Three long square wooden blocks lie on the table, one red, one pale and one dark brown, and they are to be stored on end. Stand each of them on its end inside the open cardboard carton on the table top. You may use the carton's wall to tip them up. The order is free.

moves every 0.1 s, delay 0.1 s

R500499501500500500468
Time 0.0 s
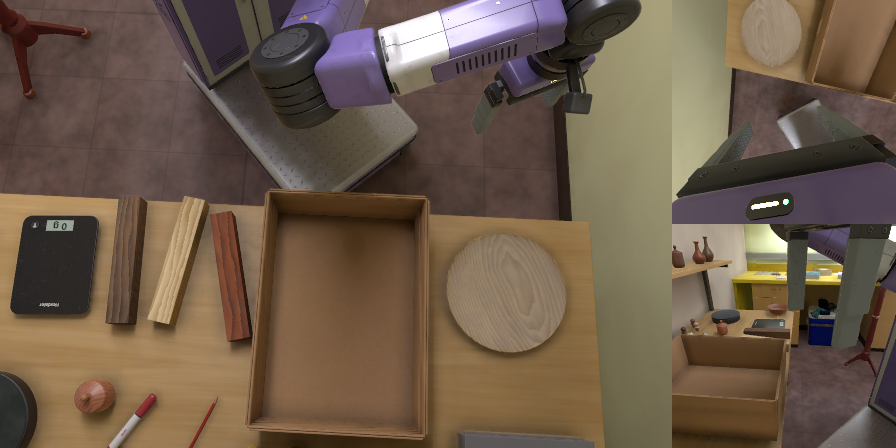C575 R568687344500600500407500462110e488648339

R496500500499500500500
R489502498498500500500
R480504496497501499500
R472507495496501499500
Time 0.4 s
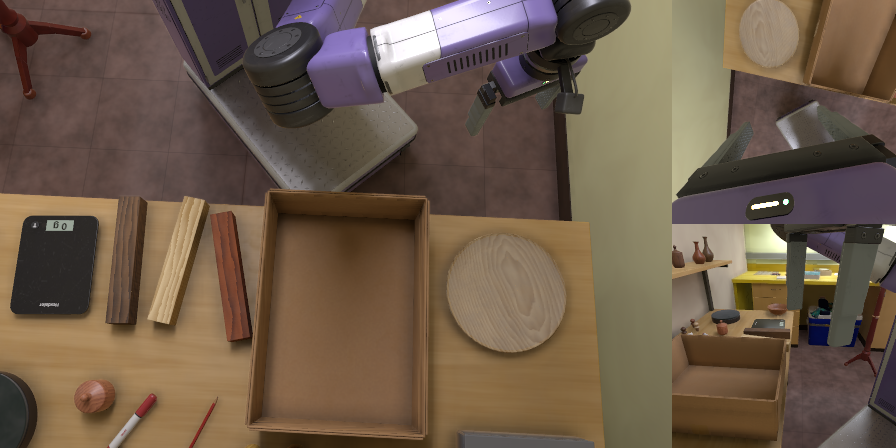C575 R563689343500600497407499463110e483649340

R464510493494501499500e459506514
R458511492494502499500e453508519
R454511492494502499500e448509525
R451513491493502498500e445504536
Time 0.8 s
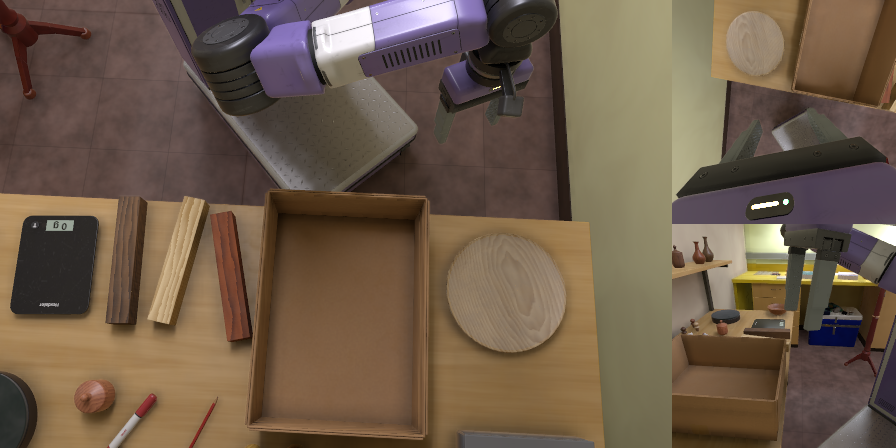C575 R545694340502599488406498465078e463653348

R450513490493503498500e445505542
R449514490494503499500e450513541
R449514490494503499500e452513547
R450514491493503498500e456519548
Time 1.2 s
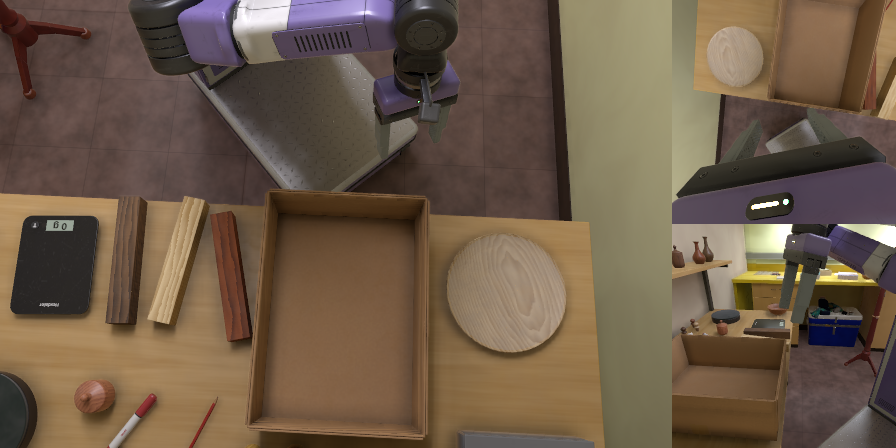C575 R523701335504597478405497469078e440658367

R450514491493503498500e463541537
R450515490494503499500e469554530
R450517490495503499500
R451517490495503499500e474534548
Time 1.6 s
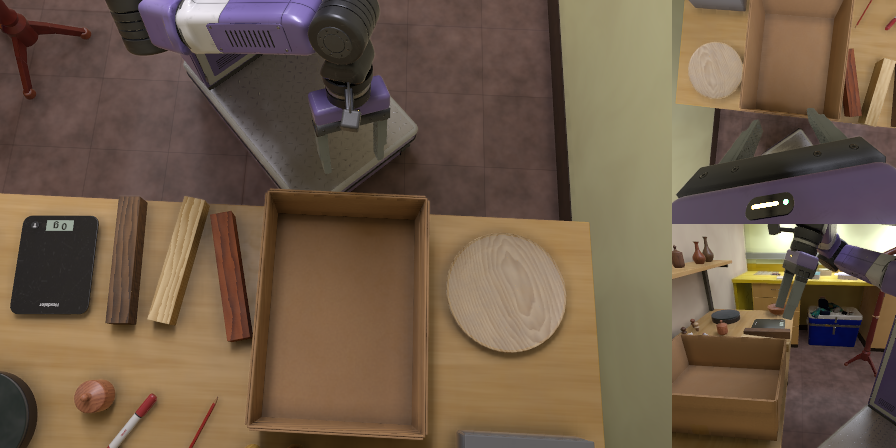C575 R501708331506595469404498474078e425677384

R451517490494503498500e479523555
R451517490494503498500
R452519489494502498500
R453521489494502499500
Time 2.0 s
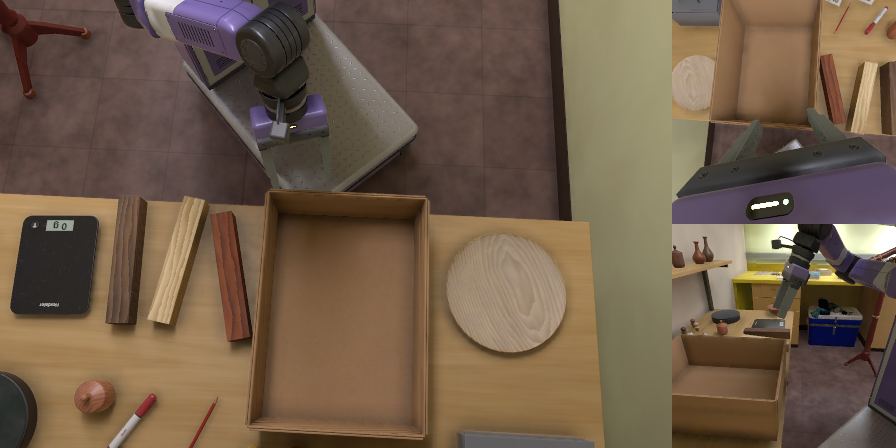C575 R479716326509591460403499478078e418692406

R454523489494503499500
R455525488494503498500
R457528487493502498500
R460530487493501499500e511545524
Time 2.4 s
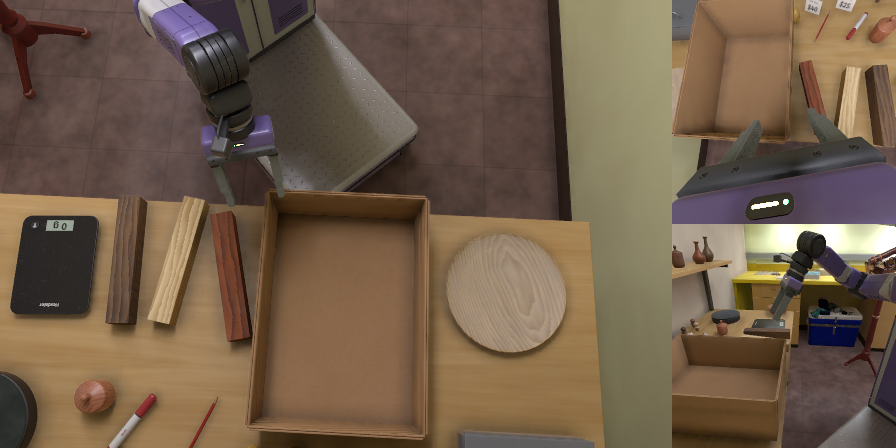C575 R459728321510587452402501481078e420709421

R464533487493501499500e515546519
R468535487493501499500
R474536488493501499500
R481537488493501499500
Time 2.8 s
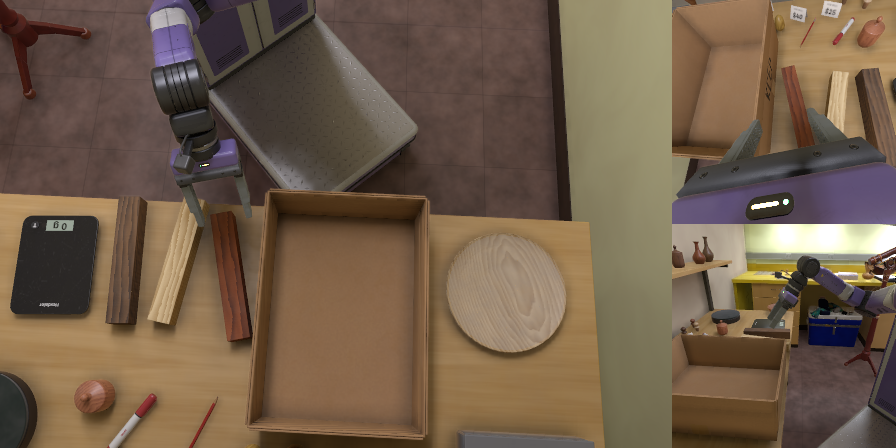C575 R444743315511581443402501482078e426727429

R489536488493500499500
R495533490494500499500
R498526493495500500500
R501519495496500500500
